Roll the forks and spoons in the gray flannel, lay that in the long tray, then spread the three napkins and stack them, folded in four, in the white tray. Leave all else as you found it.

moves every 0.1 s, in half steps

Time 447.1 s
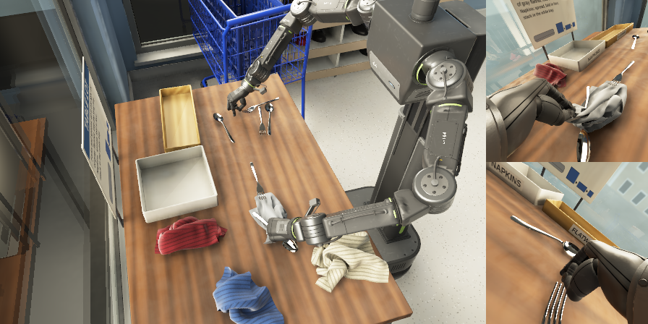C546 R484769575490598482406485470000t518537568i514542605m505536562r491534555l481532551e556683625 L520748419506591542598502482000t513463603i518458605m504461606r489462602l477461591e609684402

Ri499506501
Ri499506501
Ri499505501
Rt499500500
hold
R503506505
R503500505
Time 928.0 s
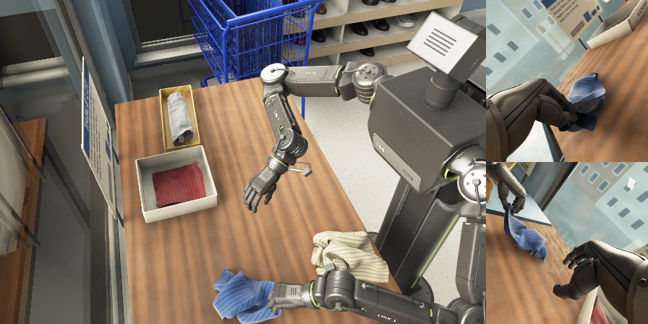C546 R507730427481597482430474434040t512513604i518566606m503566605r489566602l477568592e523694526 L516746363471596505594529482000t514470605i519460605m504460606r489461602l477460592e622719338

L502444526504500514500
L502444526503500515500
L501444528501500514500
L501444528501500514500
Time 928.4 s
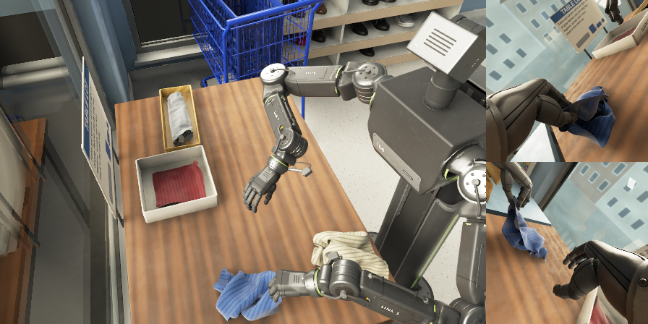C546 R506730427481597482430474434040t512513604i518566606m503566605r489566602l477568592e523694526 L516737367464593507591537483000t514470605i519460605m504460606r489461602l477460592e623719337

L502444530502500513500
L501446532502500513500
L500448534502500513500
L499448536502500513500
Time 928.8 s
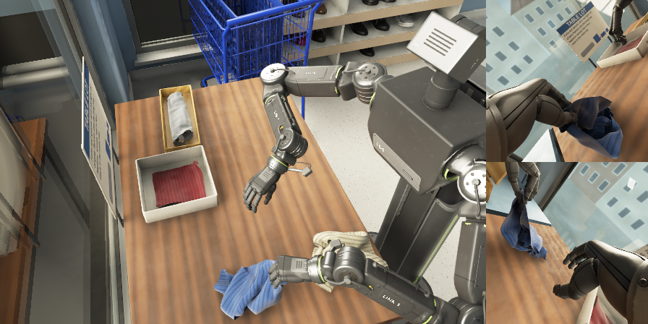C546 R507730427481597482430474434040t512513604i518566606m503566605r489566602l477568592e523694526 L515728372457590508588544483000t514470605i519460605m504460606r489461602l477460592e621720338

L499450536503500511500
L499450538503500511500
L499450538503500511500
L499450538503500511500
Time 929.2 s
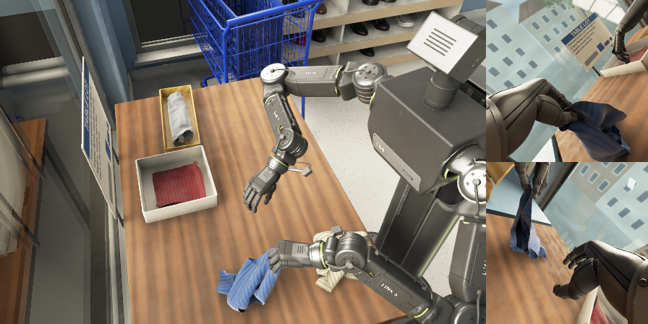C546 R506730427481597482430474434040t512513604i518566606m503566605r489566602l477568592e523694526 L515721378452587509586549484000t514470605i519460605m504460606r489461602l477460592e618721340

L498448538502502513500
L499450536501502510500
L500454534501500510500
L500460530502500508500
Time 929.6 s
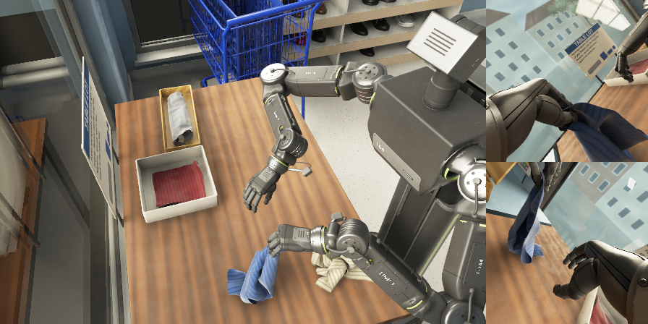C546 R506730427481597482430474434040t512513604i518566606m503566605r489566602l477568592e523694526 L514711384447584510583554484000t514470605i519460605m504461606r489461602l477460592e614722342

L501468523501500507500
L500478516
L501488510501500503500
L502494505501500503500
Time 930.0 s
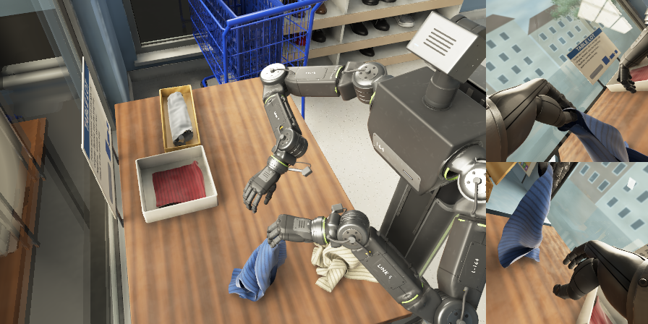C546 R506730427481597482430474434040t512513604i518566606m503566605r489566602l477568592e523694526 L513707388444582510581557485000t514470605i519460605m504461606r489461602l477460592e611722343

hold
hold
hold
hold
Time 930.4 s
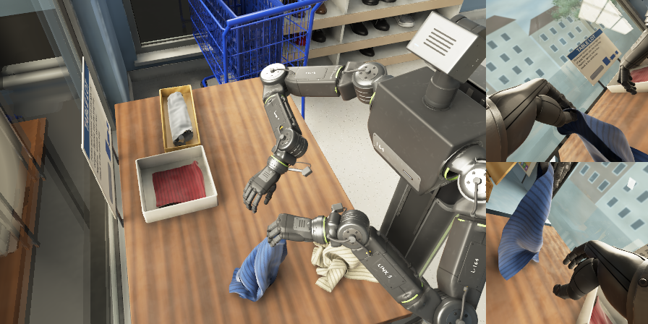C546 R506730427481597482430474434040t512513604i518566606m503566605r489566602l477568592e523694526 L513707388443582511580558485000t514470605i519460605m504461606r489461602l477460592e611723344

Le498492495
R502492501e498492499 L503490499e498486495
R502476501e498478499 L503476499e498472495
R502456501e498462499 L502456501e496460498
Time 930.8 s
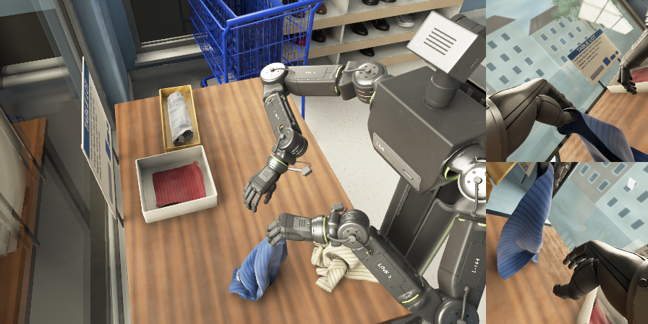C546 R506728427481597482430474434040t512513604i518566606m503566605r489566602l477568592e523692526 L513706388444582511580557485000t514470605i519460605m504461606r489461602l477460592e611721343

R503440499e498450499 L504440502e494448499
R503436499e499446497 L504436502e493444501
R503440499e499446497 L504440502e496444500
R502446501e500448500 L503448499e499446502
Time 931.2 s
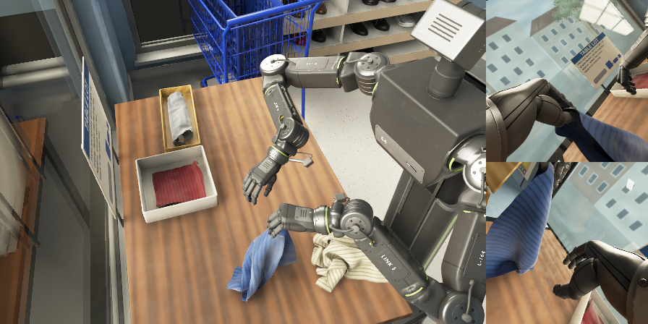C546 R506719427481597482430474434040t512513604i518566606m503566605r489566602l477568592e523684526 L514696388443582511580558485000t514470605i519460605m504461606r489461602l477460592e610712343

R502458501e500450500 L503458499e505450503
R502474501 L503474499e505466503
hold
hold
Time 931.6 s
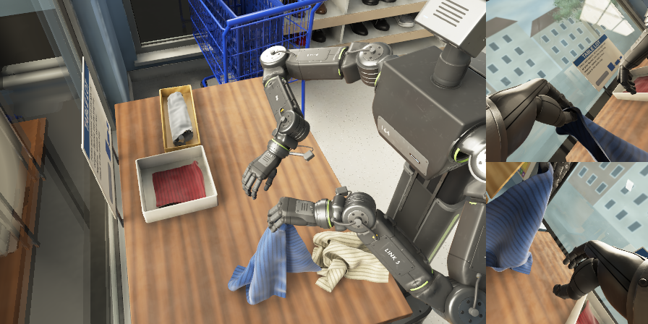C546 R506713427481597482430474434040t512513604i518566606m503566605r489566602l477568592e523677526 L514691388444582511580557485000t514470605i519460605m504461606r489461602l477460592e611706343

hold
hold
hold
hold
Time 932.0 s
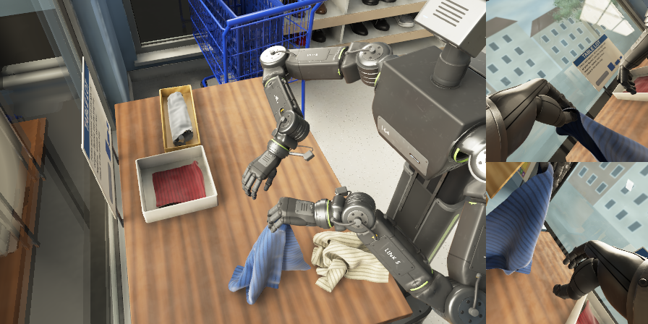C546 R506713427481597482430474434040t512513604i518566606m503566605r489566602l477568592e523677526 L514691388444582511580557485000t514470605i519460605m504461606r489461602l477460592e611706343

hold
L502498501
hold
hold
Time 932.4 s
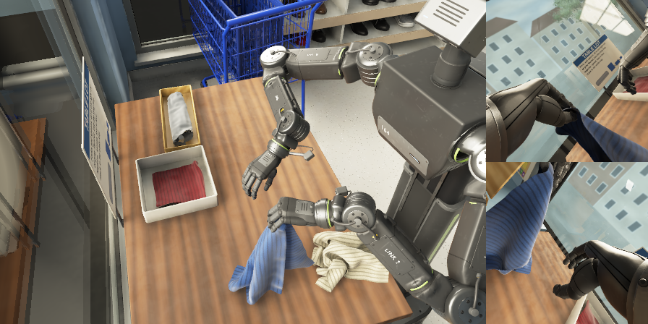C546 R506713427481597482430474434040t512513604i518566606m503566605r489566602l477568592e523677526 L513691388443582511580558485000t514470605i519460605m504461606r489461602l477460592e611706343

hold
hold
hold
hold
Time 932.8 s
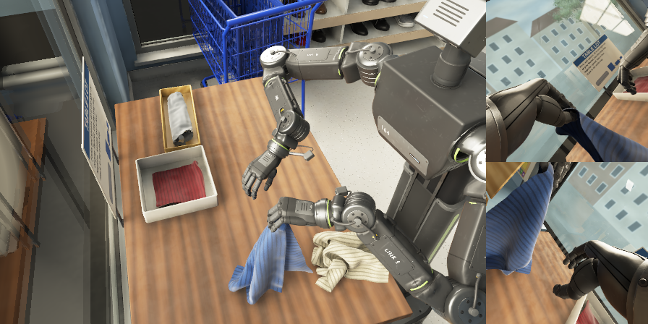C546 R506713427481597482430474434040t512513604i518566606m503566605r489566602l477568592e523677526 L513691388443582511580558485000t514470605i519460605m504461606r489461602l477460592e611706343

hold
hold
hold
hold
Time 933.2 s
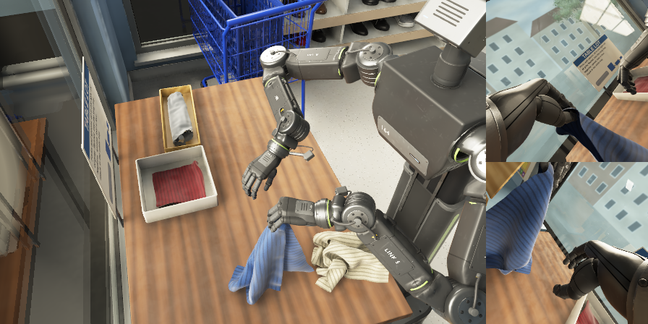C546 R506713427481597482430474434040t512513604i518566606m503566605r489566602l477568592e523677526 L513691388443582511580558485000t514470605i519460605m504461606r489461602l477460592e611706343

hold
hold
hold
hold
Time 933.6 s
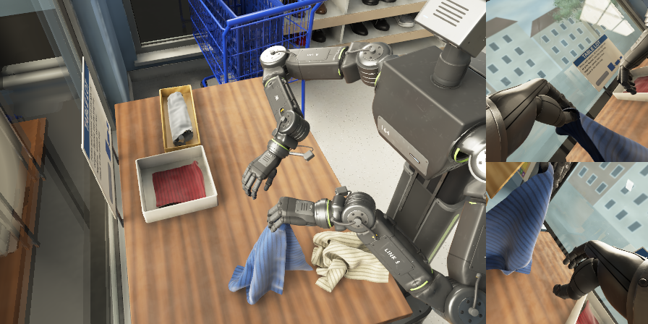C546 R506713427481597482430474434040t512513604i518566606m503566605r489566602l477568592e523677526 L513691388443582511580558485000t514470605i519460605m504461606r489461602l477460592e611706343

hold
hold
hold
hold
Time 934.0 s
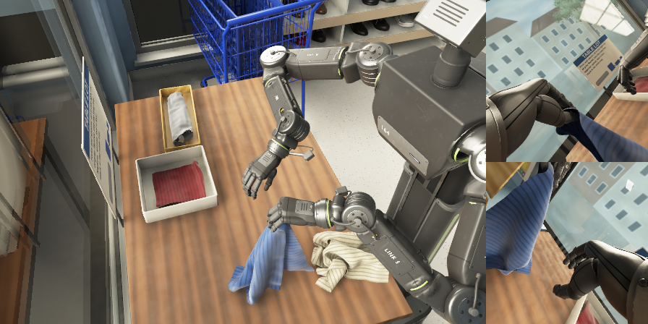C546 R506713427481597482430474434040t512513604i518566606m503566605r489566602l477568592e523677526 L513691388443582511580558485000t514470605i519460605m504461606r489461602l477460592e611706343

hold
hold
hold
hold
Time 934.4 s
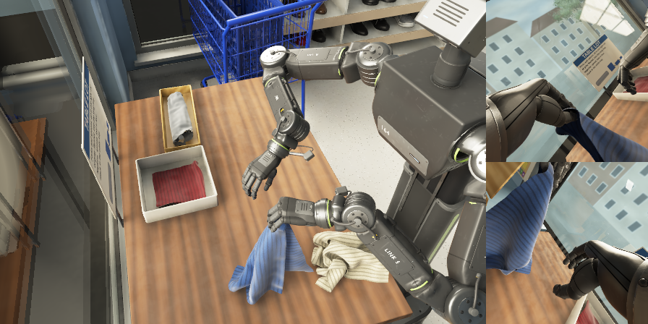C546 R506713427481597482430474434040t512513604i518566606m503566605r489566602l477568592e523677526 L513691388443582511580558485000t514470605i519460605m504461606r489461602l477460592e611706343

hold
hold
L498500499
L494500499
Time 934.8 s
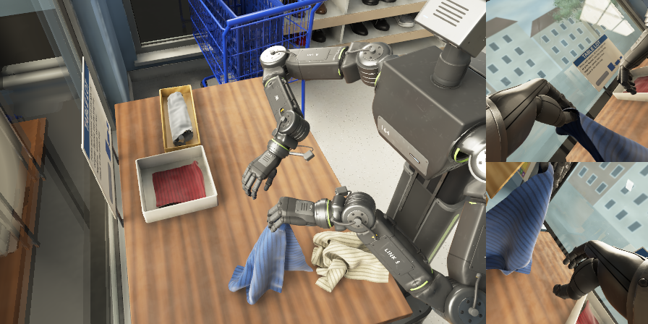C546 R506713427481597482430474434040t512513604i518566606m503566605r489566602l477568592e523677526 L513691388443582511580558485000t514470605i519460605m504461606r489461602l477460592e611706343

L483502498
L475502495
L464506494
R504500500 L461506492
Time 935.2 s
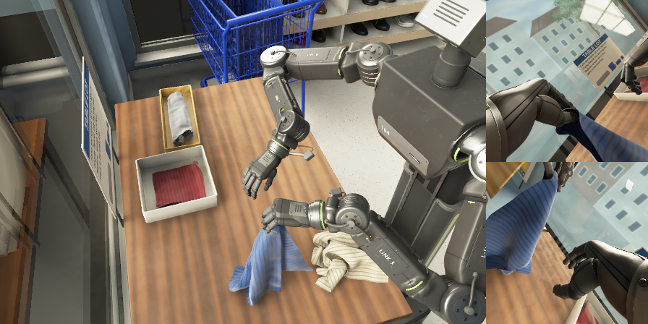C546 R506713427481597482430474434040t512513604i518566606m503566605r489566602l477568592e523677526 L509691387444582511580557485000t514470605i519460605m504461606r489461602l477460592e608705344

R507502499 L461510492
R513504498 L464510491500498500500
R519510494 L469516490499498497500
R525514491501500498500 L474520488
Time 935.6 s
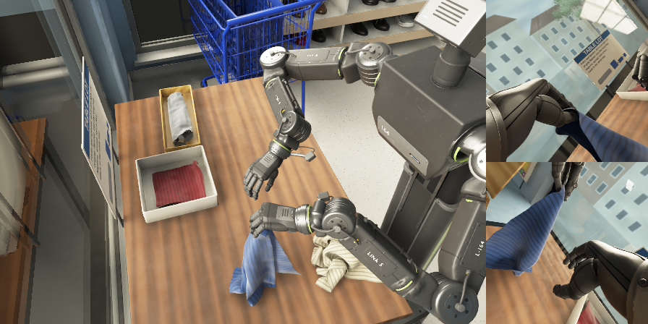C546 R507714427481597482430474434040t512513604i518566606m503566605r489566602l477568592e523678525 L503693386444582510581557485000t514470605i519460605m504461606r489461602l477460592e605705345

R531520490 L477524487499498497500
R535522490 L481526485499498497500
R539524487503498499500 L483528486499498497500
R539524487 L484528487499498497500
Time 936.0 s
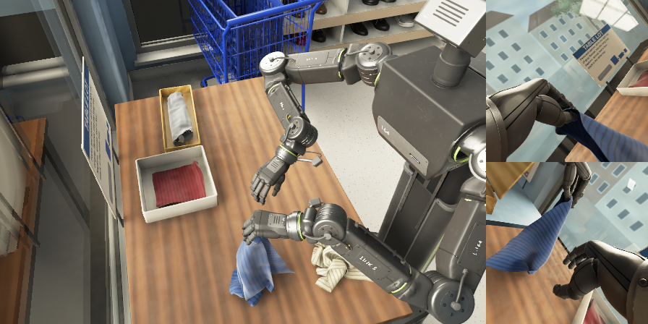C546 R513718425482597483430475434040t512513604i518566606m503566605r489566602l477568592e523681523 L499698383446583509582555486000t514470605i519460605m504461606r489461602l477460592e603705346

R539524487501498498500 L484528487499496497500
R539524487501498498500 L484528487499496497500
R538522489501498498500 L483528486
R539524487 L483528486499498497500
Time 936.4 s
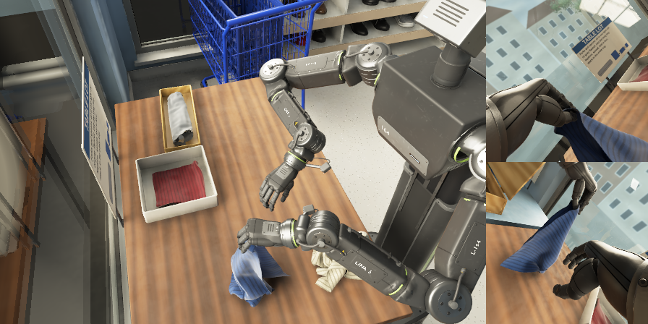C546 R519722422483597483430476432040t512513604i518566606m503566605r489566602l477568592e523685519 L496703381447584508583554487000t514470605i519460605m504461606r489461602l477460592e603706347

R538524489501500498500 L483528486500498496500
R539524487501500498500 L484528487
R538524489504500497500 L484528487500498496500
R539524487 L484526487499498497500
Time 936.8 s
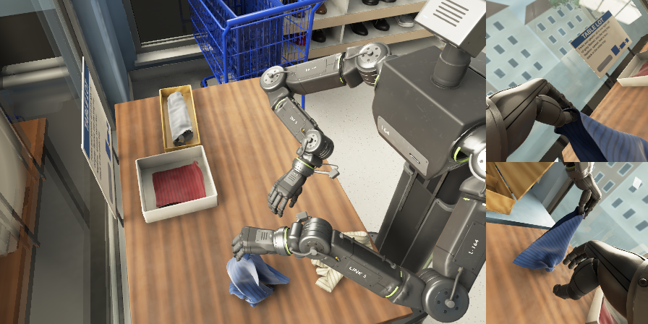C546 R525726420484597484430478432040t512513604i518566606m503566605r489566602l477568592e524690515 L492708379449586508585552488000t514470605i519460605m504461606r489461602l477460592e602706348

R535522490 L484526487499498497500
R533520491501498498500 L488522489499498497500
R524514493e501508487 L490516492
R516510495 L494510494498498499500
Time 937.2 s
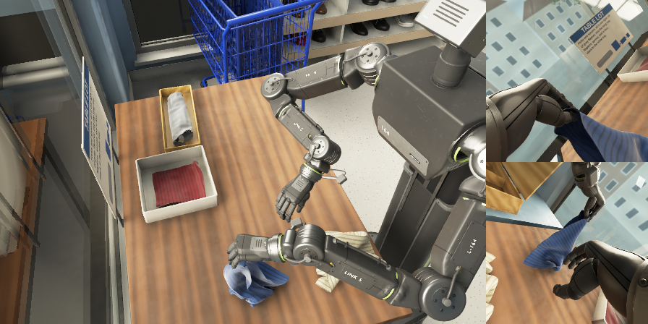C546 R530730419485598485430479432040t512513604i518566606m503566605r489566602l477568592e525693512 L490712377450586507586550488000t514470605i519460605m504461606r489461602l477460592e600706349

R510504499 L496506498
L500502500
hold
hold
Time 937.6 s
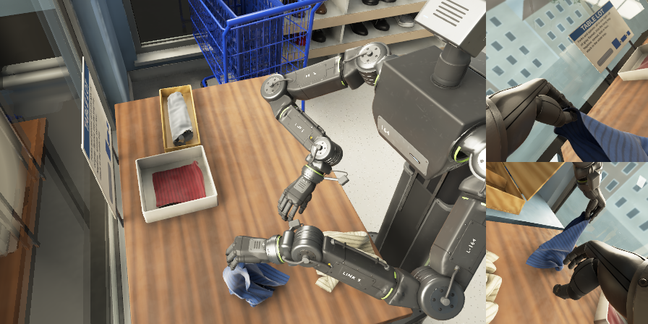C546 R531731418485598485430479431040t512513604i518566606m503566605r489566602l477568592e525693511 L489713376450587506586550489000t514470605i519460605m504461606r489461602l477460592e600706349

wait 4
R500504496t500499500i500501500m500501500r500501500l500501500 L502500501
R497510489501500498500 L500500500
R495522477 L498502499
R491530467504502497500 L498504499
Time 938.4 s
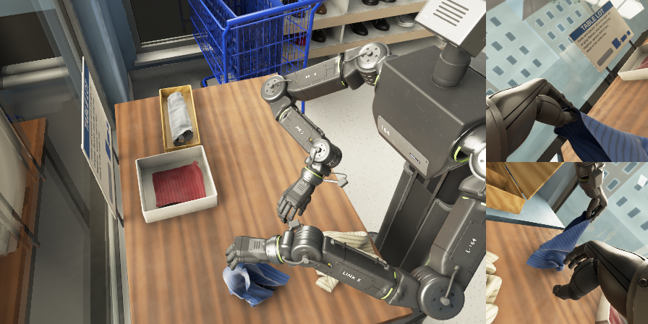C546 R531732416486598486430480431042t512512604i518567606m503567605r489567602l476569592e525694510 L489713376450587506586550489000t514470605i519460605m504461606r489461602l477460592e600706349

R490538460505502496500 L496506498
R487540457505502496500 L496508498
R486540456505502496500 L496508498
R486540456 L496508498
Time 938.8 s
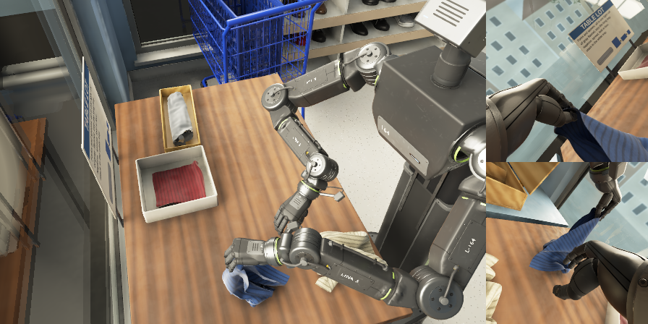C546 R528739409488599489429484431042t512512604i518567606m503567605r489567602l476569592e525697503 L488715376450587506586550489000t514470605i519460605m504461606r489461602l477460592e600706350

R486542456505502496500 L496506498
R487542454e503510454 L496506498
R487542454503502495500 L496506500
R486540456503502495500 L496506500
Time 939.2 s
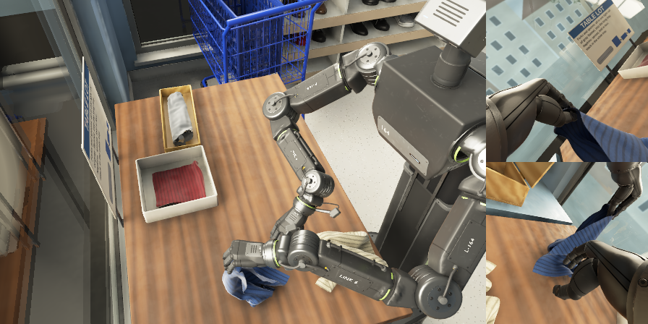C546 R526746402491599491428487432042t512512604i518567606m503567605r489567602l476569592e526699495 L487716375450587506586550489000t514470605i519460605m504461606r489461602l477460592e599706350

R486542456505502496500 L496506500
R486542456 L496506500
R487540457504500497500 L496506498
R488536459502500496500 L496506498
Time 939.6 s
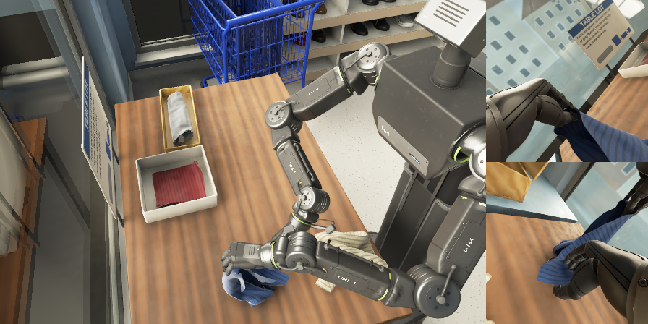C546 R523754394493600494427491432042t512512604i518567606m503567605r489567602l476569592e528702487 L486718375450587506586550489000t514470605i519460605m504461606r489461602l477460592e599706351

R491530467502502496500 L498504499
R494522478 L499504502
R497512489
R499504497500500500500 L501500503
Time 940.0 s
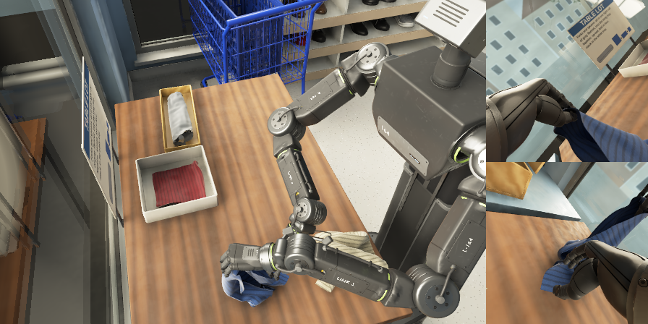C546 R522758389495600495426493433042t512512604i518567606m503567605r489567602l476569592e529703482 L485719374450587506586550489000t514470605i519460605m504461606r489461602l477460592e598706351

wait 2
R502498501
hold
R502500501
R502504501
R502512501
